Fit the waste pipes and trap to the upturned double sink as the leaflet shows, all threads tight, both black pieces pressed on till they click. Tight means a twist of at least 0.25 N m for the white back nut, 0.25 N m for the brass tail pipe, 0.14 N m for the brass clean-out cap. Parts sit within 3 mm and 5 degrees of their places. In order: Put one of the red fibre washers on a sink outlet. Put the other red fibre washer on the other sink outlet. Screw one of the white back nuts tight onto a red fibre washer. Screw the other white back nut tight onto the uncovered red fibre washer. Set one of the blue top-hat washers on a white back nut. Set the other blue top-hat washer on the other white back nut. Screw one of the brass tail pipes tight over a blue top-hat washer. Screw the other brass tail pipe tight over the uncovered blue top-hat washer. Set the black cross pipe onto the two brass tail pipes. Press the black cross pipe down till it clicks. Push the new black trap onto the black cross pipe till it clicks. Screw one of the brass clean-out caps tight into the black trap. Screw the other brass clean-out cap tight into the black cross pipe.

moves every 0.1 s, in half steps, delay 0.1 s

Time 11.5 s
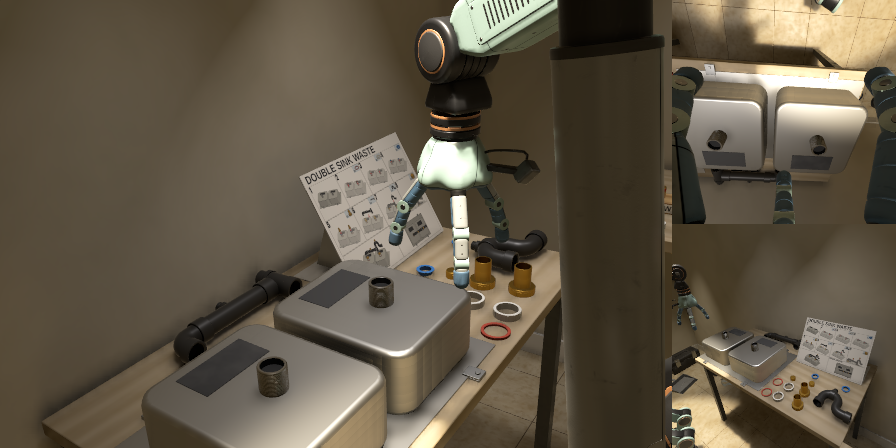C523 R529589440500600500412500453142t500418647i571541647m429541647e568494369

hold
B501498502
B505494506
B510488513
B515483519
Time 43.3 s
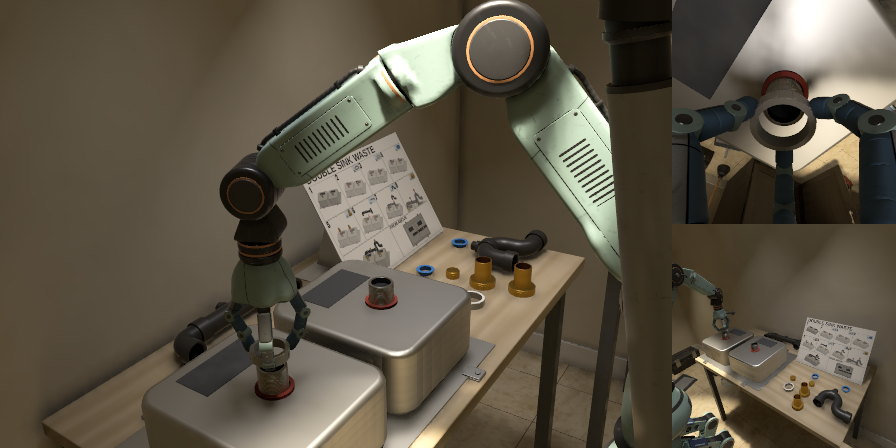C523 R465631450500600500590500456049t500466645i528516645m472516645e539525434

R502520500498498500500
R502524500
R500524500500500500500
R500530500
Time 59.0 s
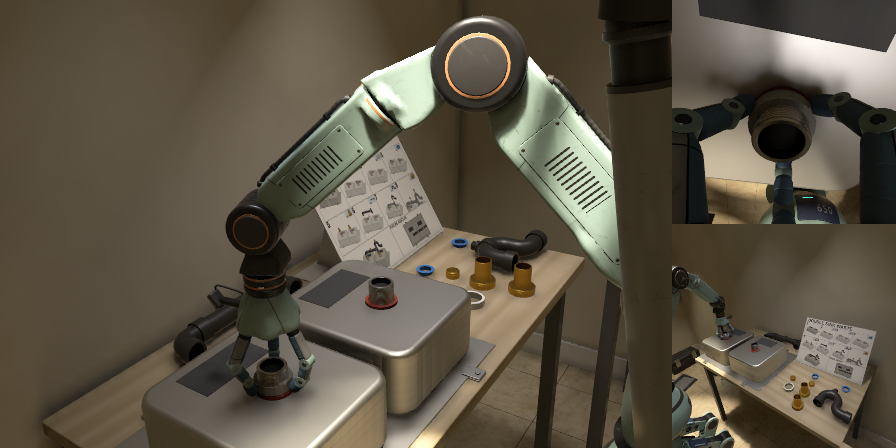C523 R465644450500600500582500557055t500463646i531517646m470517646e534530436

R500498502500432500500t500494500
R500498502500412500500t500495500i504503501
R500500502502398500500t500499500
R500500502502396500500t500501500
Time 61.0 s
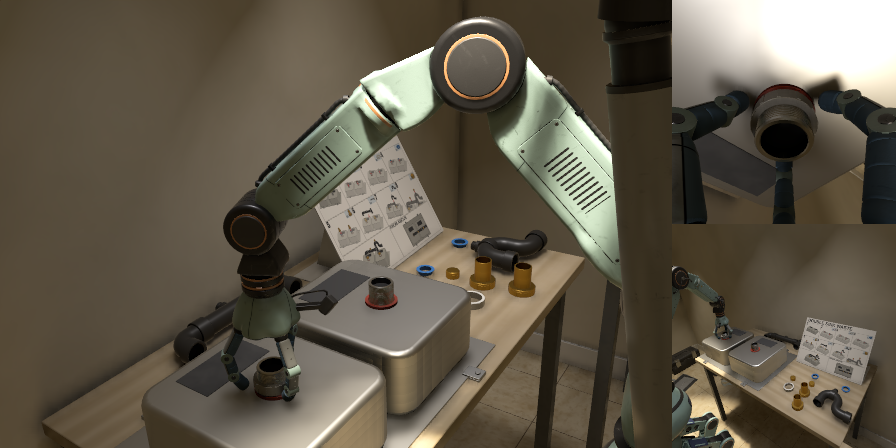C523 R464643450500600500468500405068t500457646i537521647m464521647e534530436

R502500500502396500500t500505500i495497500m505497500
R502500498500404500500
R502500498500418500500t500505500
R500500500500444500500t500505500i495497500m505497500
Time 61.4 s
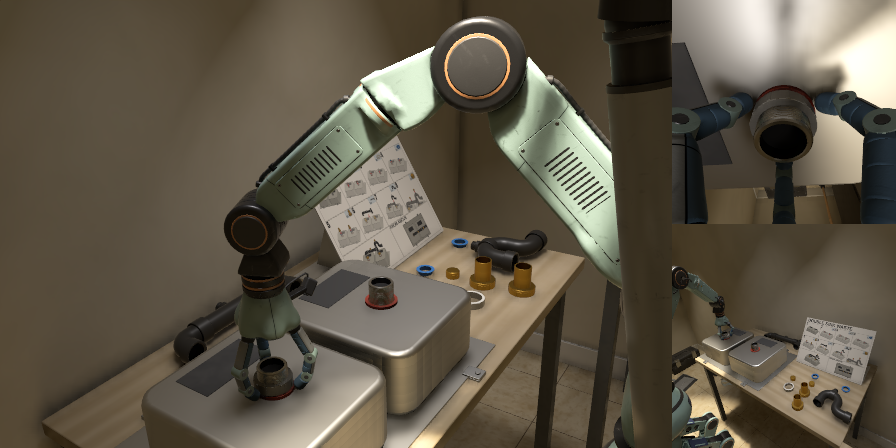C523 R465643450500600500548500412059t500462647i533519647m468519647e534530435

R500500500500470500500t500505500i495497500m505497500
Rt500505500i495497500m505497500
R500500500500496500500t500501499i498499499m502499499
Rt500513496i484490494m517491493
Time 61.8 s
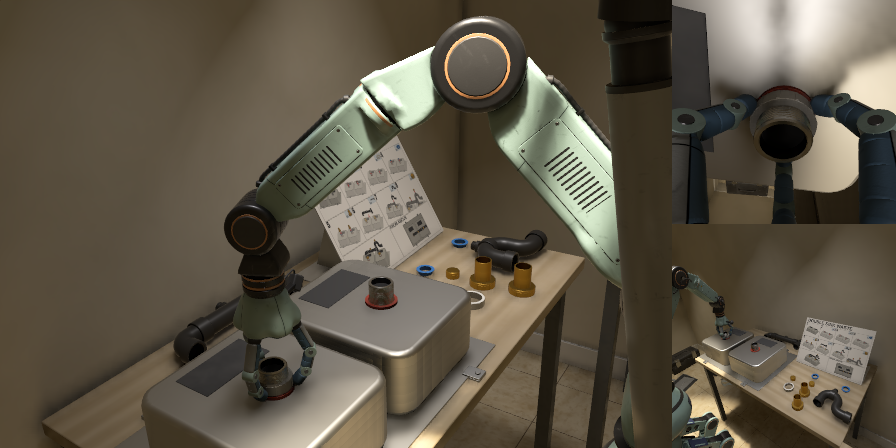C523 R465643450500600500560500420053t500465647i530518647m470517647e534530435

Rt500525490i470482484m531482483
R500500500500506500500t500533485i461477475m539478475
R500500500500528500500
R500500500500556500500i462478476
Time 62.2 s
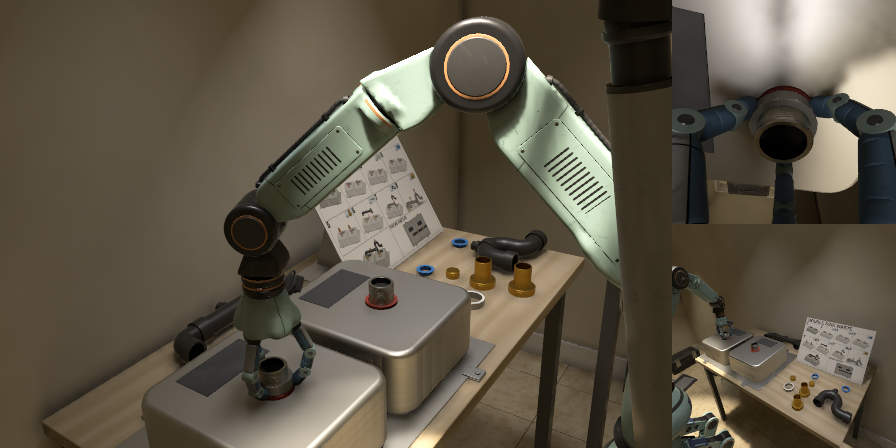C523 R465644450500600500556500417049t500467646i529516646m472517646e534530435

R500500500500582500500
R498500502500598500500
R498500502500606500500
R498500502500606500500
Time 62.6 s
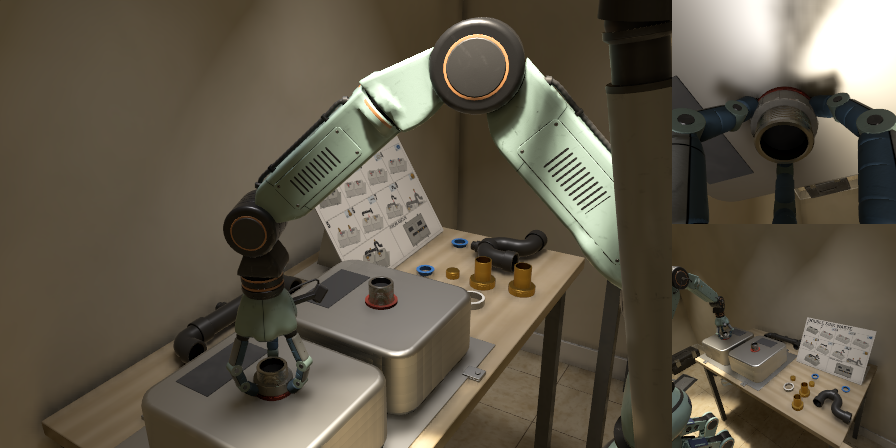C523 R465644450500600500485500401049t500467646i529516646m473517646e534530435

R498502502500608500500i461479476m536477477
R498500502500610500500
R500500502500610502500
R499502504500610502500
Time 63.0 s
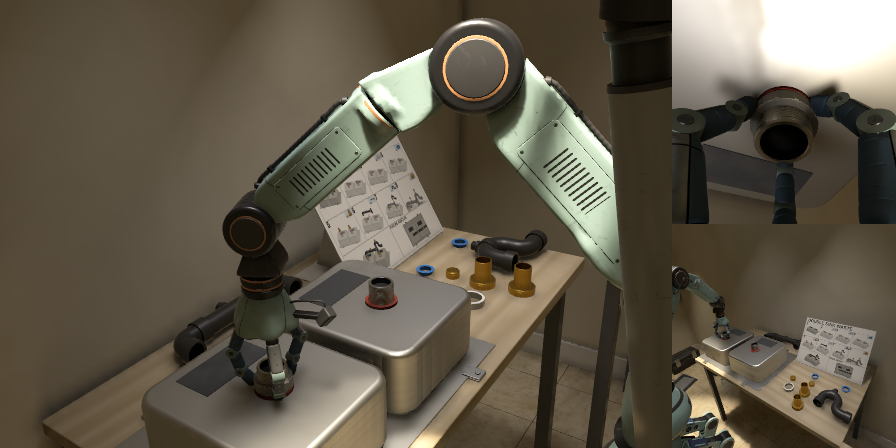C523 R465644450500600500417500444049t500467646i529516646m473517646e534530436

R499502504500606500500
R499500504500608500500
R499502504500608500500
R499502504500608500500m535476477
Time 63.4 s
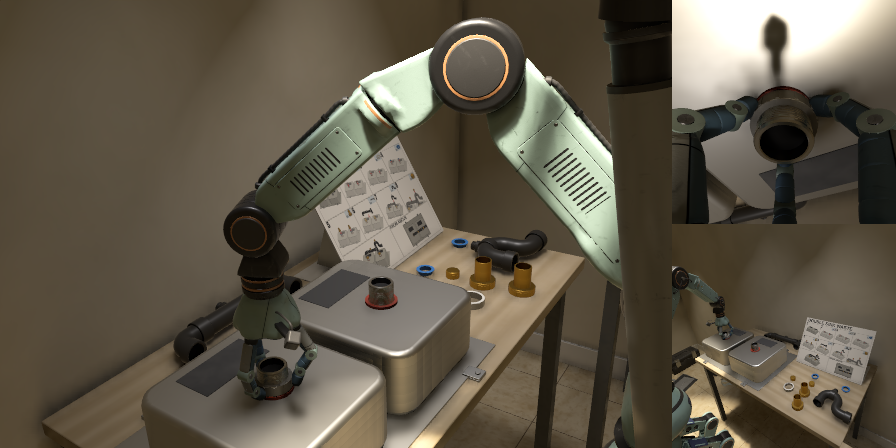C523 R465644450500600500402500522049t500467646i529516646m473517646e534530436

R501502504500610500500
R501502504500606500500
R501502504500610500500
R501502504500610500500
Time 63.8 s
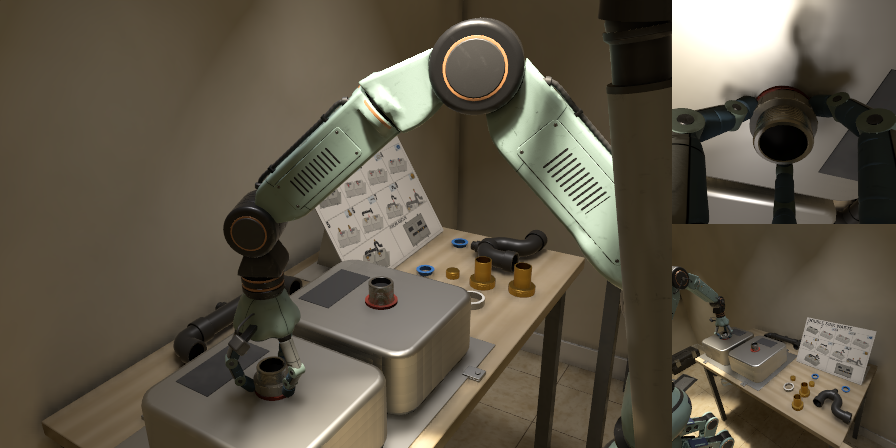C523 R465644450500600500450500586049t500466646i529516646m473516646e534530436

R502502502500608500500
R502502502500610500500
R504502503500608500500
R504500503500606500500
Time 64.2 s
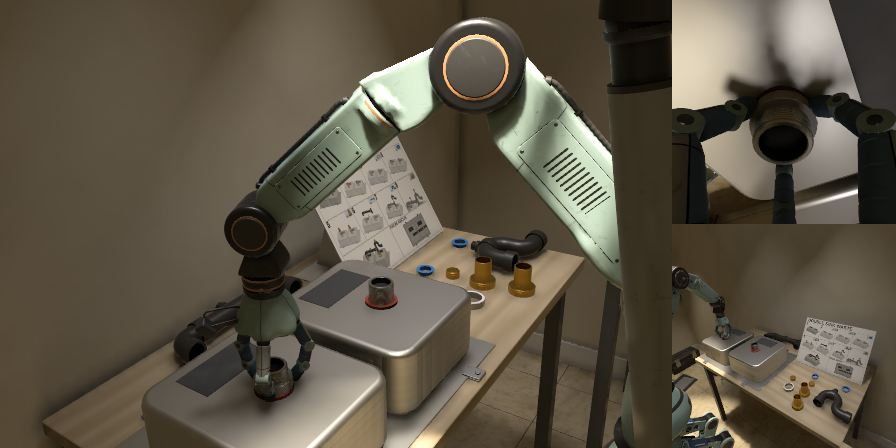C523 R465644450500600500529500596049t500466646i529516646m473516646e534530436

R502500502500596500500
R502500502500582500500
R502500502500568500500
R502500502500558500500i461481476m535476477
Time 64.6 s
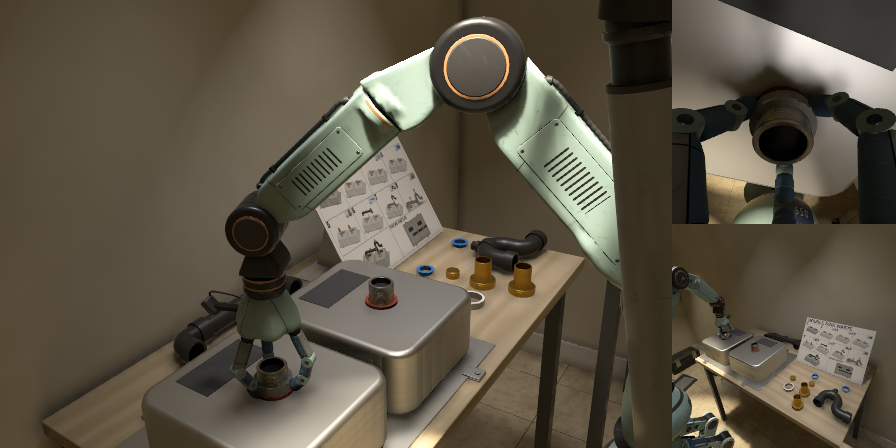C523 R465644450500600500580500560049t500466646i529515646m473517646e534530436

R502500502500544500500
R502502502500532500500i458485476m530475479
R501502504500518500500i456487476m528472479
Ri455490476
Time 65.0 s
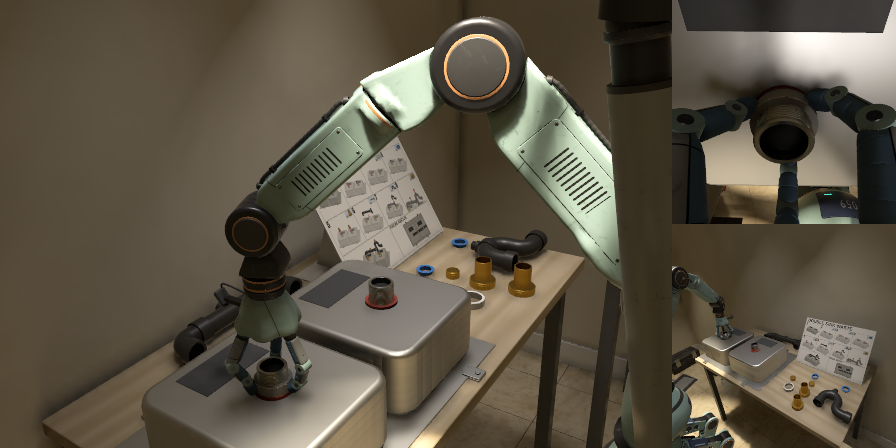C523 R465644449500600500591500541048t500466646i533510646m478519645e534530436

R501500504m527470479
Ri454491476m526469479
Rt500524491i462490482m524477485
R501500504500494500500t500509498i487496497m508491497
R501500504500484500500t500499500i501500500m500501500
R501502504500488500500t500497500i503501500m498502500
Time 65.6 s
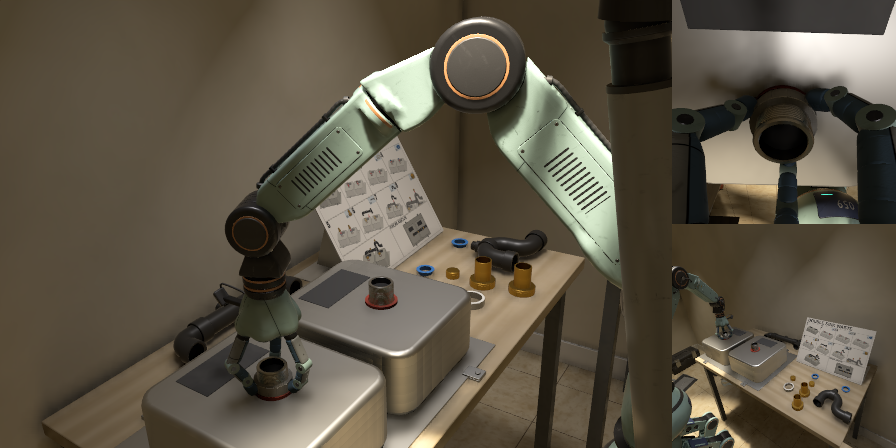C523 R465644450500600499588500547051t500465646i533511646m475519646e534530436

Rt500496500i504502500m498503500
Rt500493500i505507500m491504500
Rt500493500i503508500m488502500
Rt500496500i501507500m491500500
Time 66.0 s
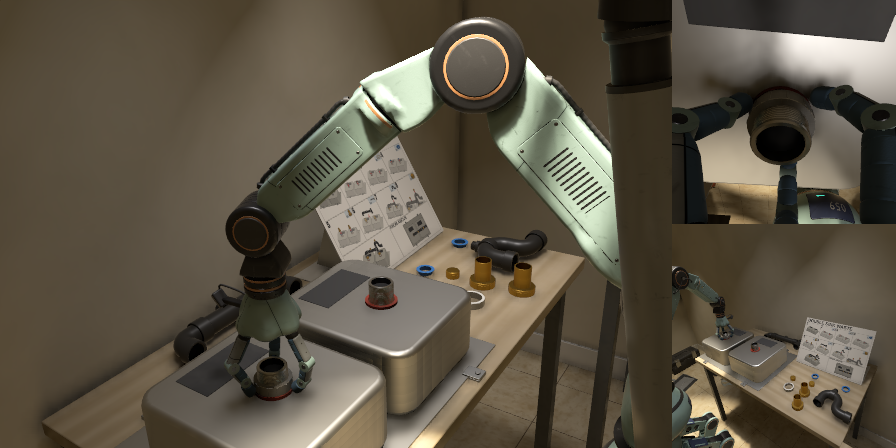C523 R466644450500600499588500548065t500458646i537516646m468523646e534530436

R500496500t500500501i499504500
R500484500t500502500
R500466500i499501500
R502446500500498500500m500499501
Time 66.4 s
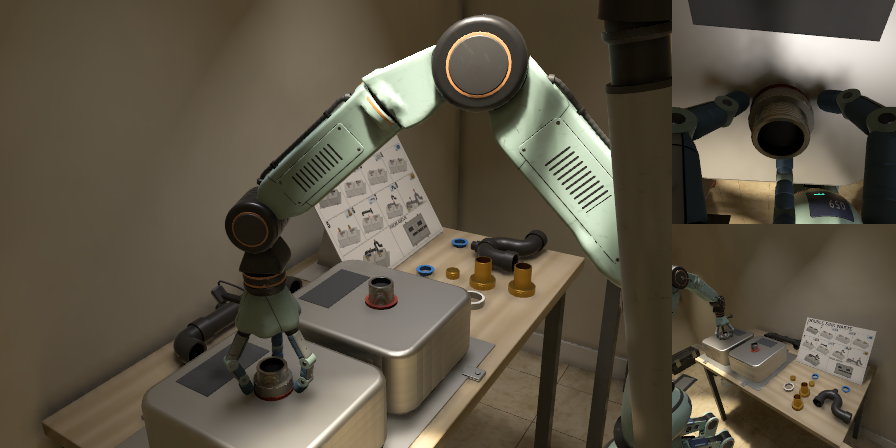C523 R465640450500600499588500548068t500458646i537520646m463522646e536528435

R505434505t500497500i502502500m498501500
R521438525500494500500
R543450550500488500500m498501500
R564464575500476500500
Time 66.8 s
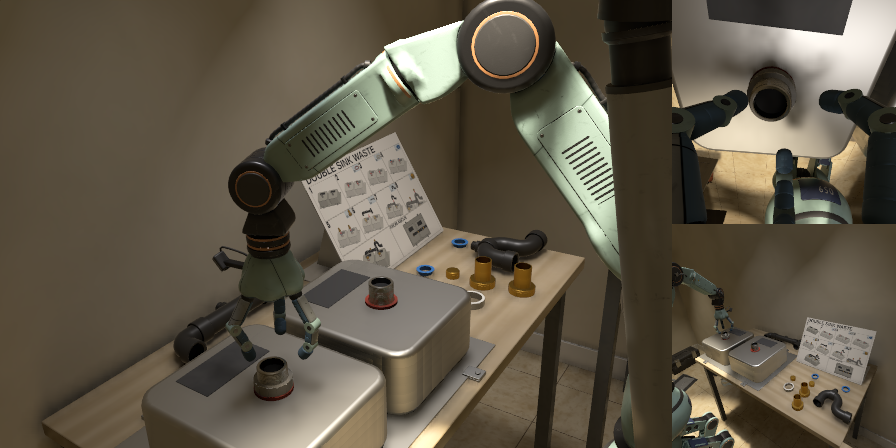C523 R470628456500600500585500553072t500456646i538522646m462522646e544523435

R579472592500462500500
R582482595502448500500
R584488597502438498500
R584494597502434498500
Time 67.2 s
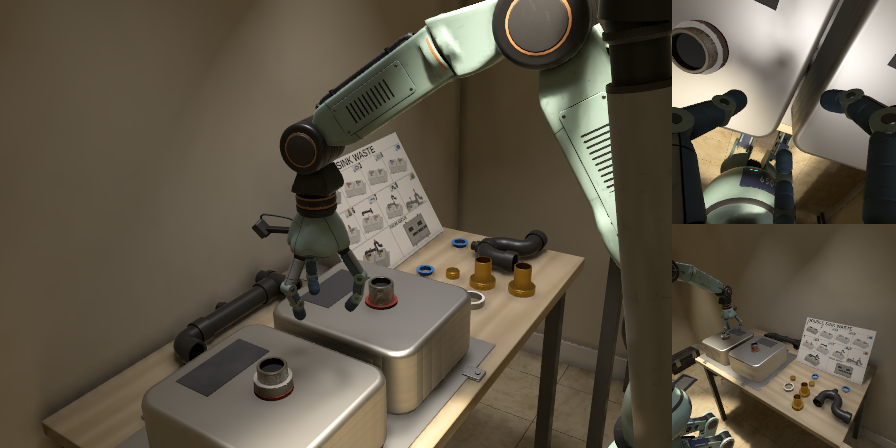C523 R488623476500600500560501580073t500455646i538522646m461523646e555518439

R586500598500430498500
R584502597500430498500
R584506599502430498500
R584512599502430498500
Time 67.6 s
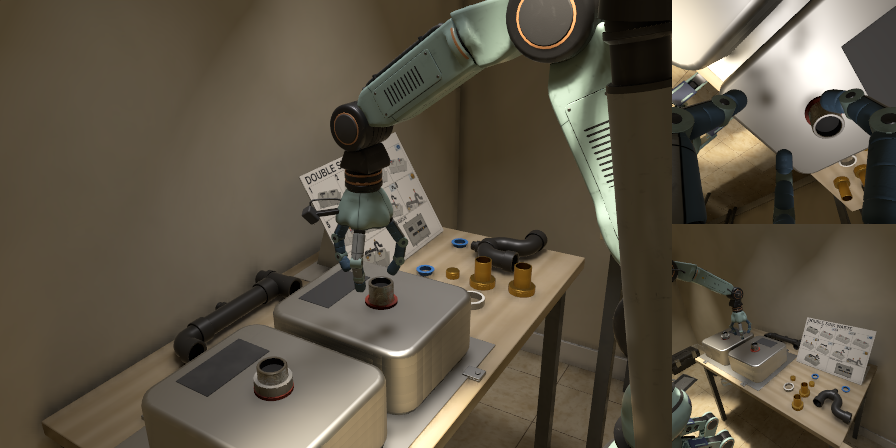C523 R506623498500600499513501599073t500455646i538522646m461523646e560518444

R584516597502430498500
R582518597502430500500
R584524597502428500500
R581528594502430498500
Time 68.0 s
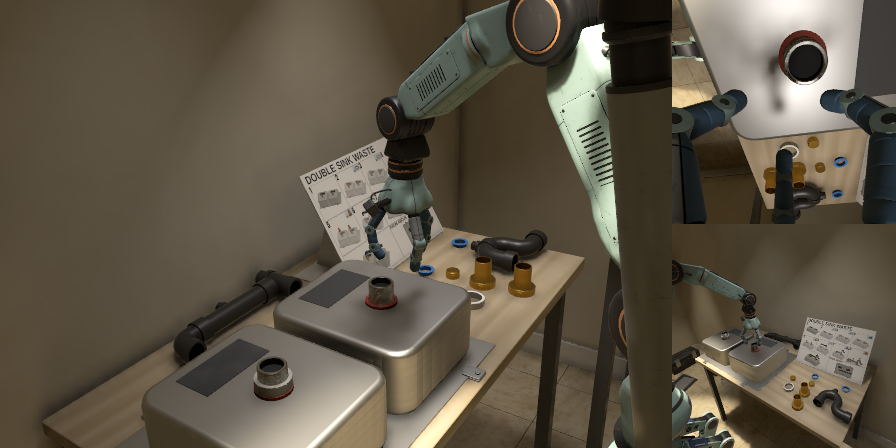C523 R525627519499600499460500592073t500455646i538522646m461523646e562521453

R581532594502430498500
R581540594502430498500
R577546590502432498500
R574554587502432498500
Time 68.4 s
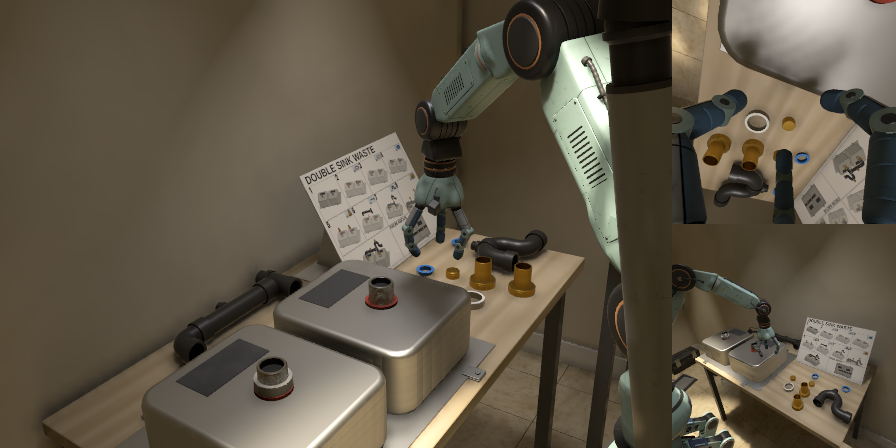C523 R540634537500600500424500564073t500455646i538522646m461523646e563527464

R570564584502436498500
R566580577502444498500
R559596569502454498500
R540602551502470500500
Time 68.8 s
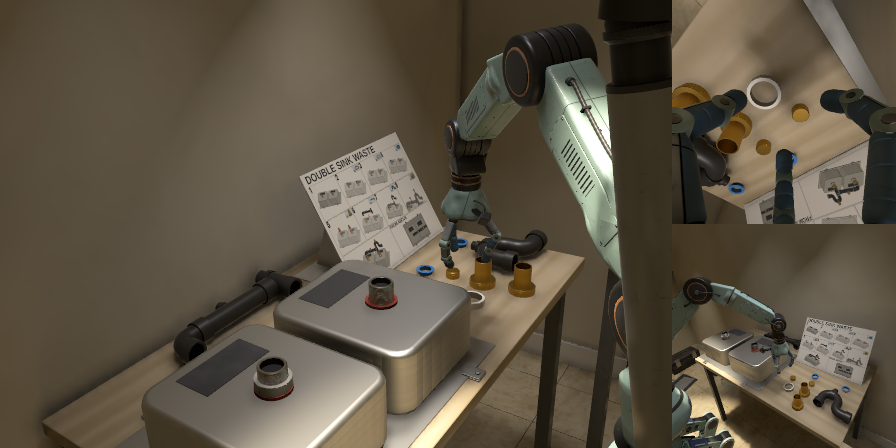C523 R557652557500600500402500521073t500455646i538522646m461523646e568543484

R524602532502482500500
R511580515502492498500
R501552504
R498526500
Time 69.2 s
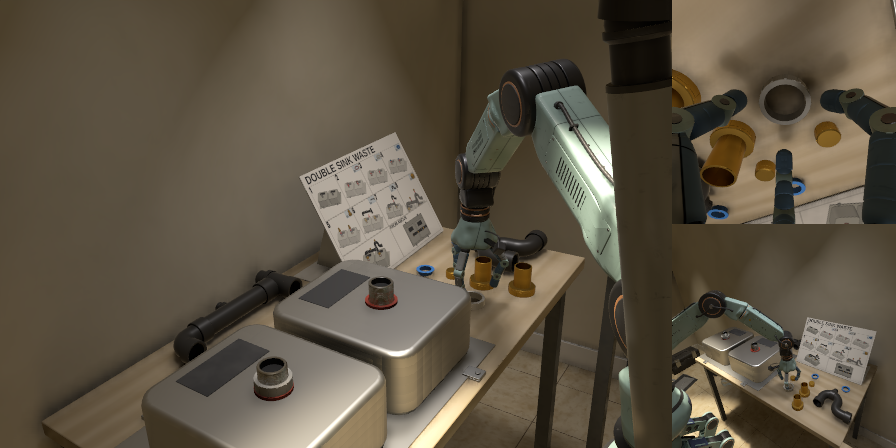C523 R561668561500600500401500513073t500455646i538522646m461523646e569553491

R498510500
hold
hold
R498512498t500504500i497498500m503498500
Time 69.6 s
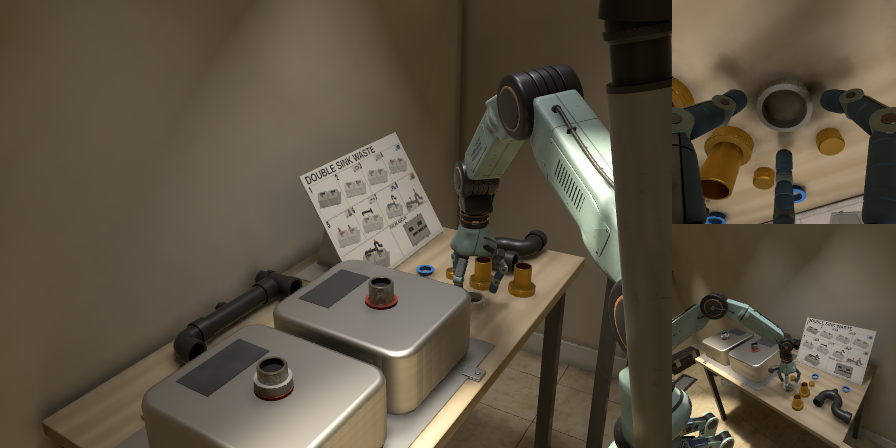C523 R561670561500600500401500513073t500455646i538522646m461523646e568555492

R498526498498500502500t500508499i490495498m509494498
R498532500t500503500i497499500m503498500
R500528500500500500500t500509499i488493498m512493498
R500514500t500498501i503502501m498502501
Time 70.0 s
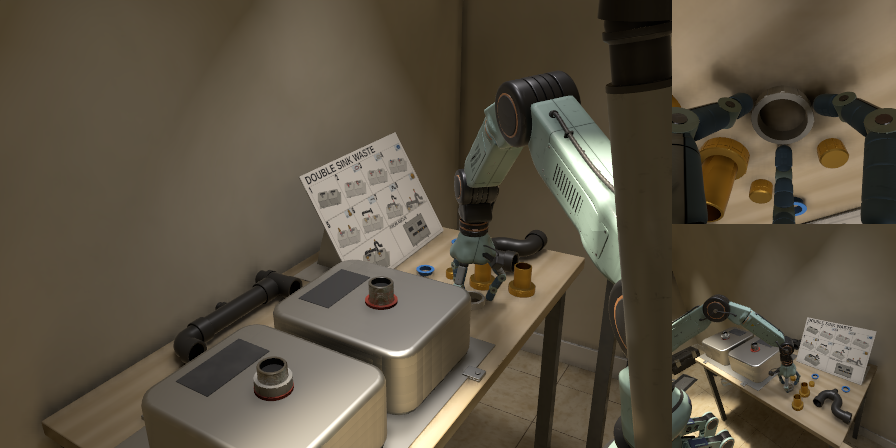C523 R561676561500600499401500513061t500461646i533519646m467519646e568558494

Rm497502501
R500502500i506503501
Rt500513497i485491496m515491496
Rt500527492i469481487m532482487
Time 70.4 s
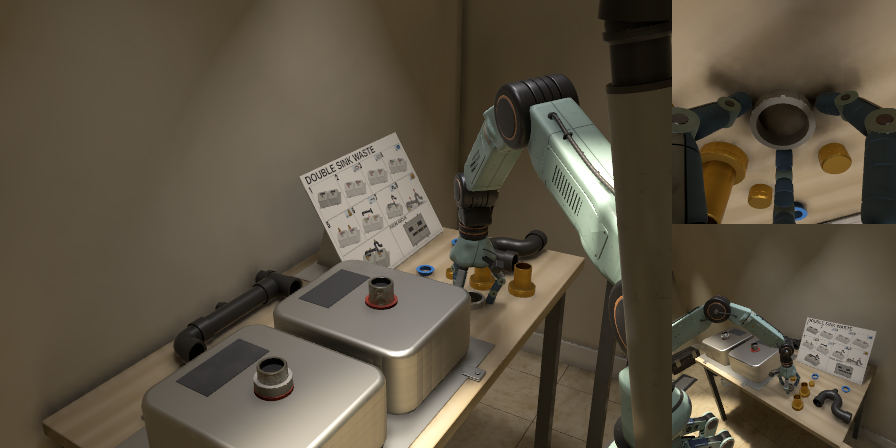C523 R561677561500600500401500513064t500460647i535520646m465520647e568559494

Rt500534486i459476477m540477477
Ri464479478m536479478
hold
hold
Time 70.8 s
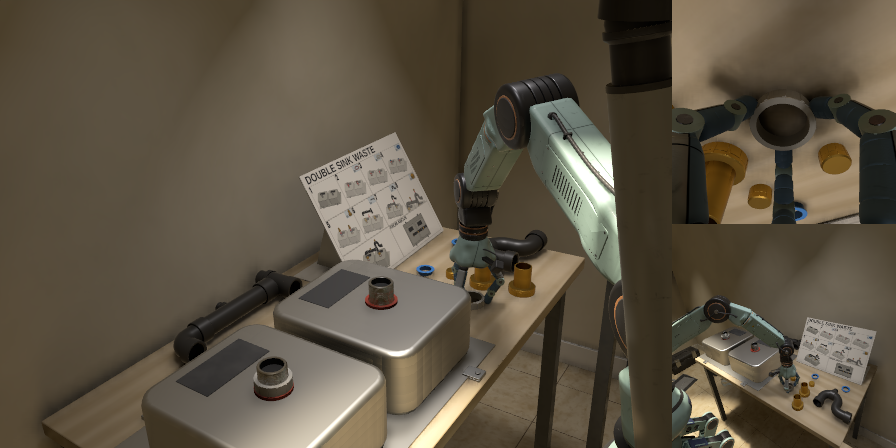C523 R561677561500600500401500513050t500466646i528517645m471516645e568559494

R500482500i465478479
R498462498500496500500
R492434490500484500500
R481410482500470500500
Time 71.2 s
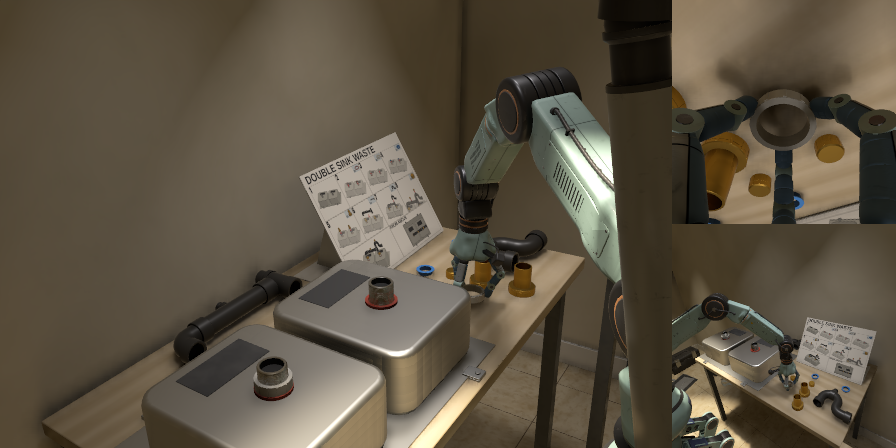C523 R560669560500600500400500508050t500466646i528517645m472516645e568553491

R468398469500446500500
R456406456500426500500
R445412448498414500500
R440420443498410500500
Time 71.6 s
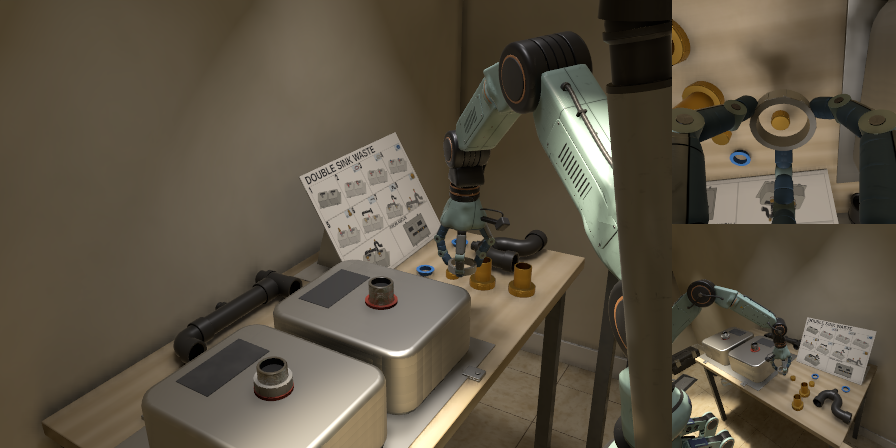C523 R552650553500600500406500465050t500466646i528517645m472516645e566542482

R435428440500412500500
R431434437500412500500
R430440434498410500500
R428446432498410500500
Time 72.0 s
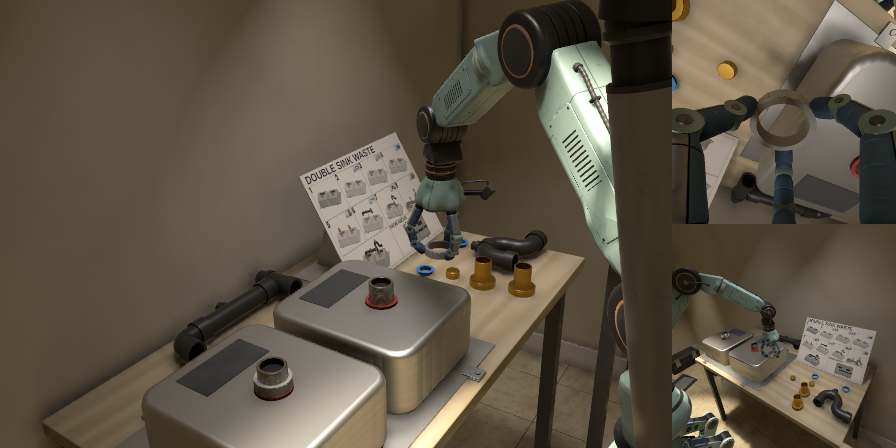C523 R536633537500600500457500410050t500466646i528517645m472516645e562528465

R427454430500414500500i465477479m536480479
R423460427500414500500
R422470425498422500500
R421482426498434502500
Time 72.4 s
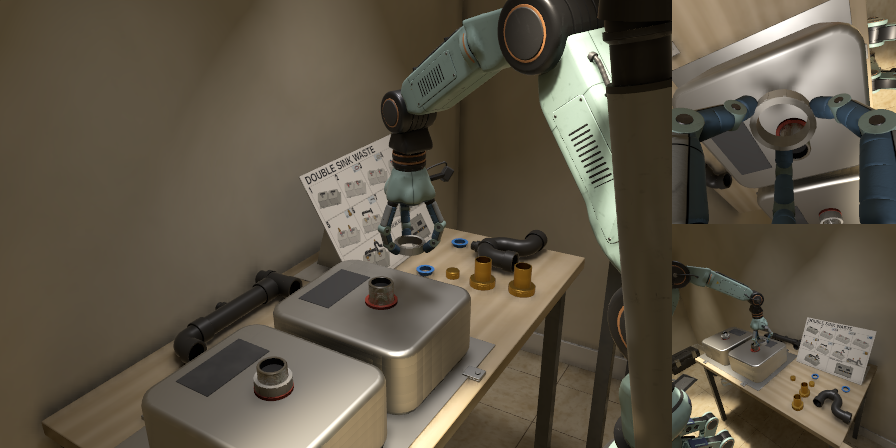C523 R519624521501600500520500402050t500466646i529517645m472516645e560522454

R437504440498456502500
R456524458500480500500
R476534479500494500500
R493534494
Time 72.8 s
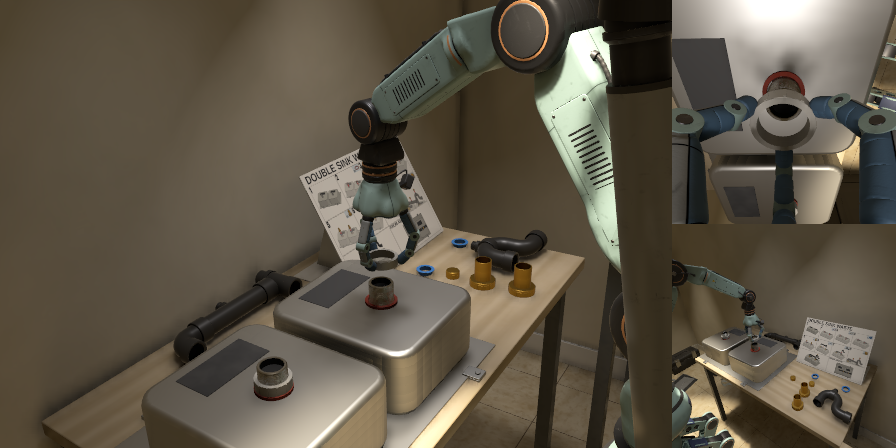C523 R509628511501600500540500409050t500466646i529517645m472516645e556523452

R500520500
hold
hold
R500500500
R500502500
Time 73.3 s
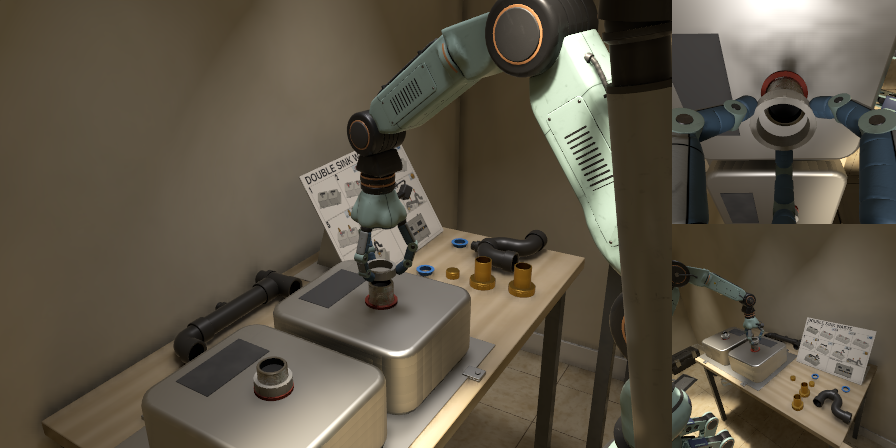C523 R509630511501600500540500408050t500466646i529517645m472516645e556523452

R500510498500500502500
R501520496i465476478
R501526496
R498526498
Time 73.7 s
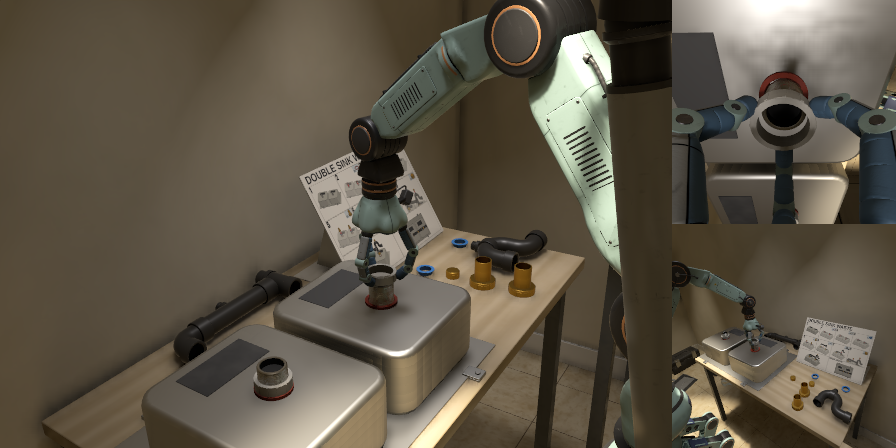C523 R509633510500600500540500408050t500466646i529517645m472516645e555524453

R498532500
R500536500
R500534500
R500526500
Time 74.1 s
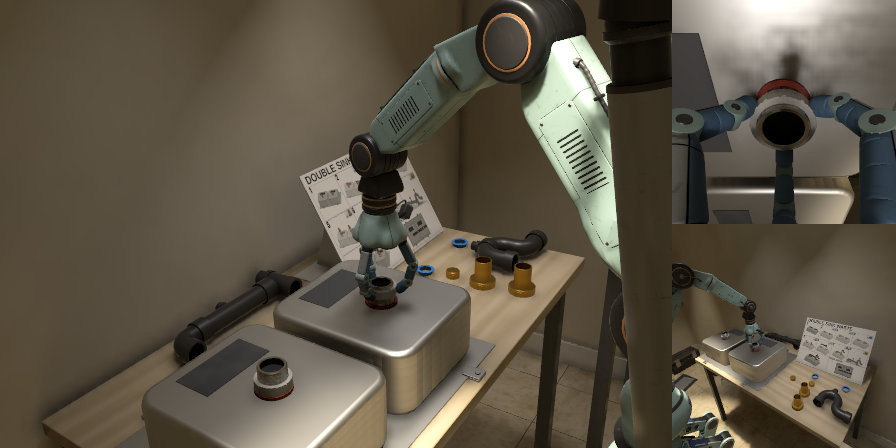C523 R509641510500600500540500408050t500466646i529516645m472516645e553526455

R500512500
hold
hold
R498510500498528500500
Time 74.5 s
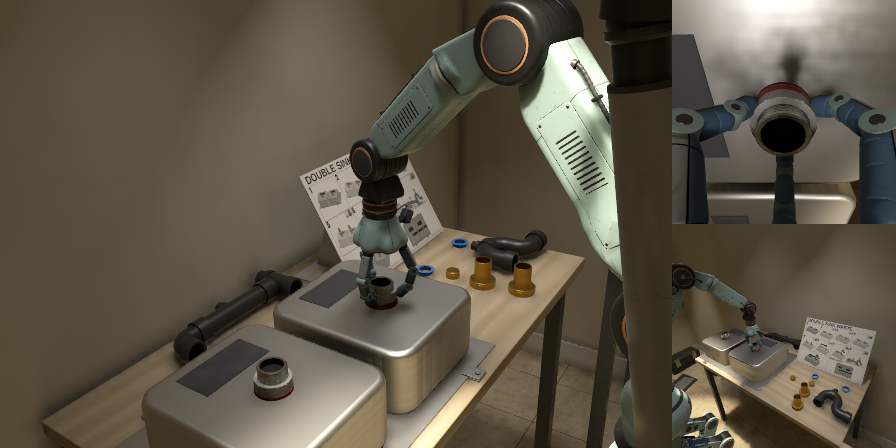C523 R509642510500600500540500408050t500466646i529516645m473517645e553527456

R498510500498558502500
R498510502500586502500i464478479m534479480
R498510502500608500500
R498512502498616500500
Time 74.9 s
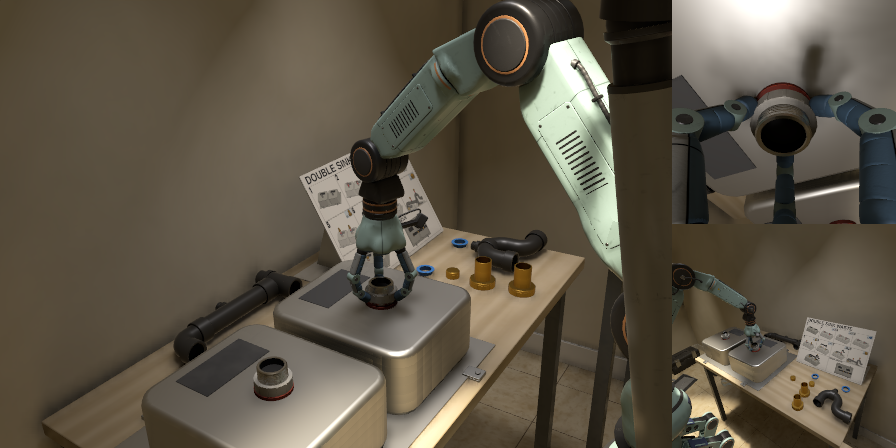C523 R509642510500600501480500402050t500466646i529516645m473517645e552527456

R497512504498618502500
R497510504500620502500
R499512504500618500500i464478479m533478480
R499512504498620500500
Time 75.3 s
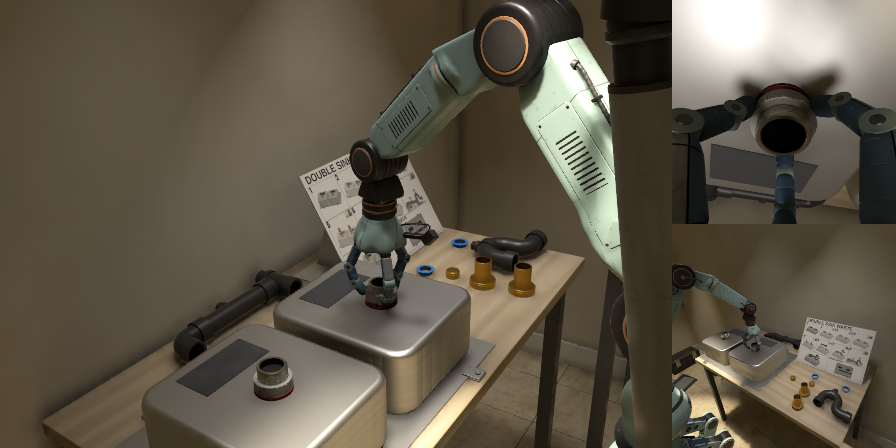C523 R509642510500600501411500454050t500466645i530516645m473517645e552527456

R499510504500618500500
R501512504500616500500
R501512504500618502500
R503512505500620502500
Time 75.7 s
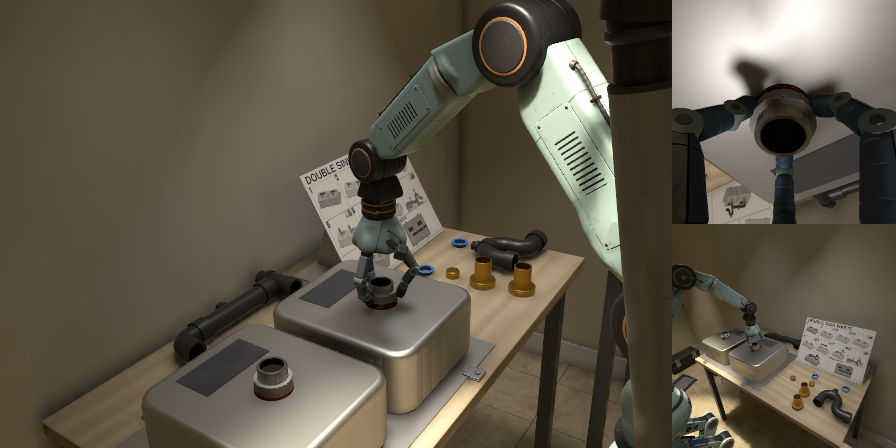C523 R509642511500600500408500539050t500465646i529516645m473516645e552527456

R504512503500618500500
R504512503500618500500
R504512503500618500500
R504512501498620500500
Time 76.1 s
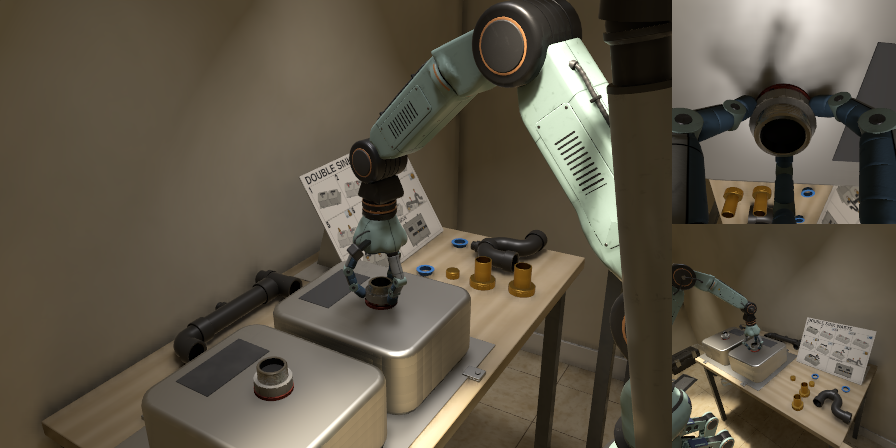C523 R509642511500600501472499596050t500465646i529516645m473516645e552527456

R504512501498620500500
R504512499500618500500
R504512499500620498500
R502510498498620500500
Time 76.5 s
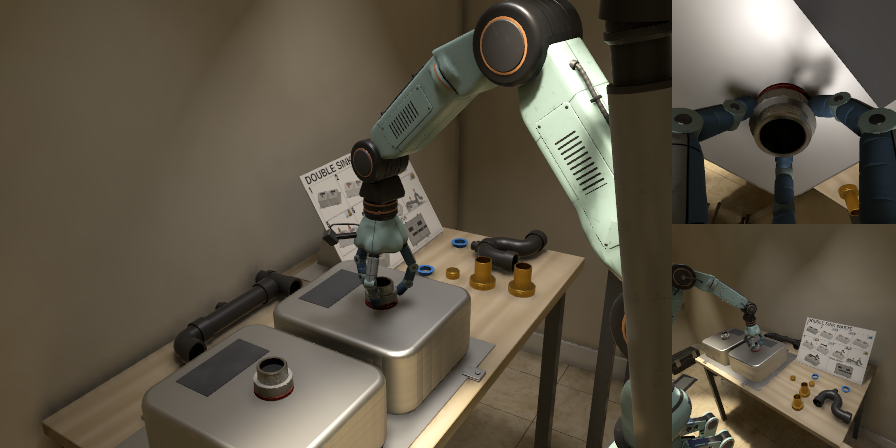C523 R509642511500600500557500582050t500465646i529516645m473516645e552527456

R502510498498620500500
R500508498498618500500
R500508498498616498500
R500506498498620498500
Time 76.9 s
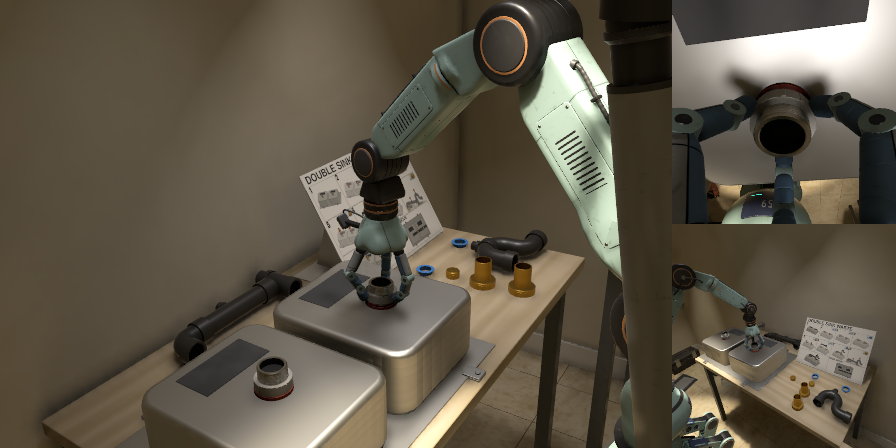C523 R509642510500600500600500508050t500465646i529516645m472516645e553527456

R498506498500614500500
R498506498500592500500
R498504500498564500500t500524491i471484486m526483487
R498504500498536500500t500508498i489494497m509494497
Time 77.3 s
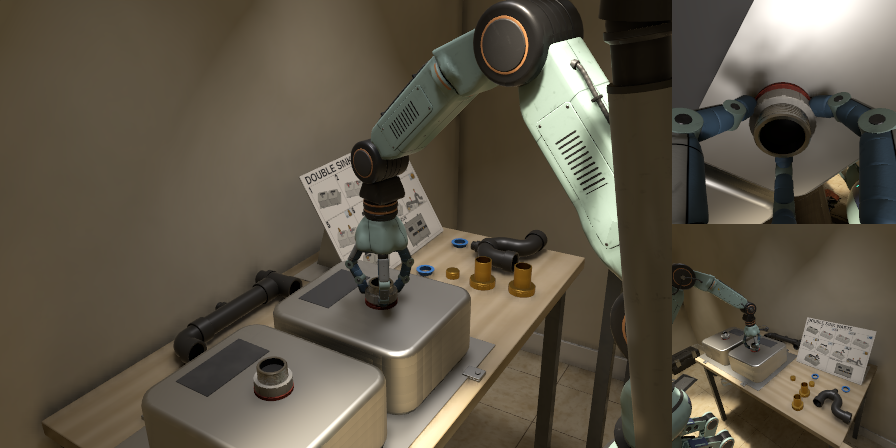C523 R509642510500600500582500443050t500465646i529516645m472516645e552527456

R500504500500514500500t500499500i501500500m499500500
R500506500500500500500t500497500i503501500m498501500
R500506500500490500500t500495500i504502500m496502500
R500502500500462500500t500494501i505503501m493504501
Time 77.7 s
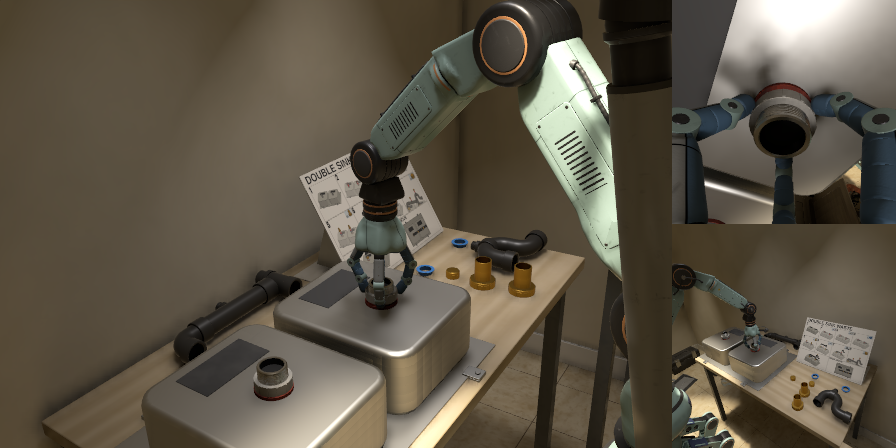C523 R509643510500600500581500441057t500462646i532518645m470517646e552527456

R500498500500432500500i505503501
R502498500500412500500t500498501i503502501
R502500500500400500500
R502500502500396500500
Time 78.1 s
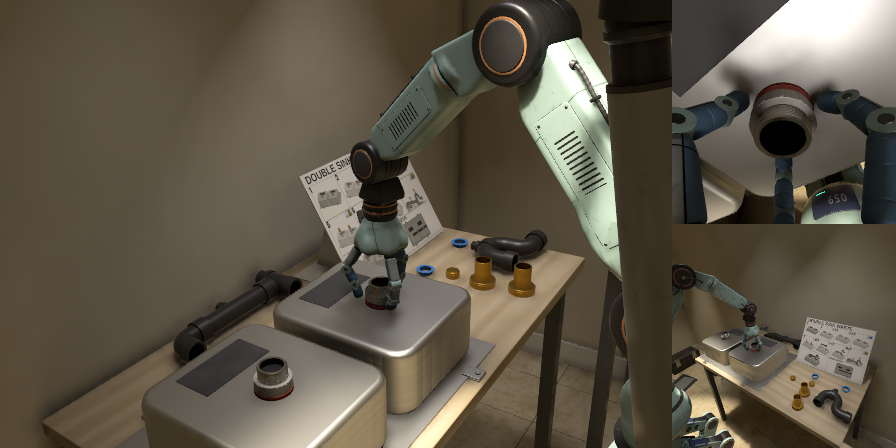C523 R509643510500600500600500500067t500458647i536520647m464521647e552527456

R502500502500394500500
R502500502500394500500
R502500502500394500500
R500500502500394500500
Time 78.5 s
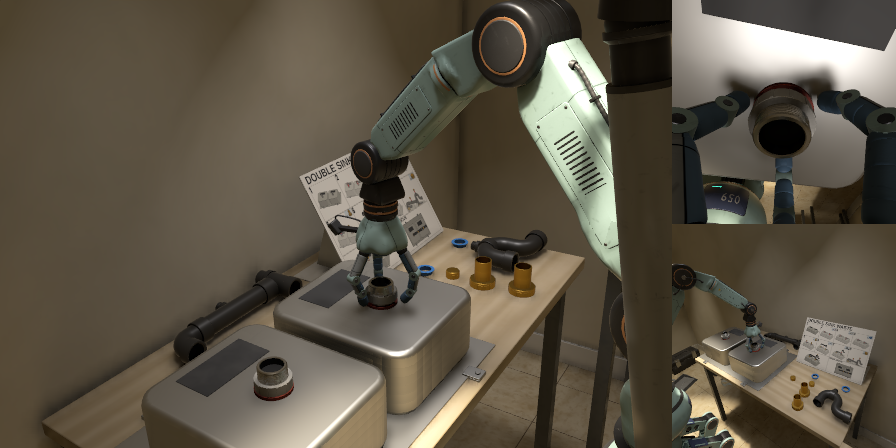C523 R510643511500600500576500565068t500458647i536520647m464521647e552527456

R500500502500394500500
R500500502500392500500
R500500502500392500500
R498500502500394500500
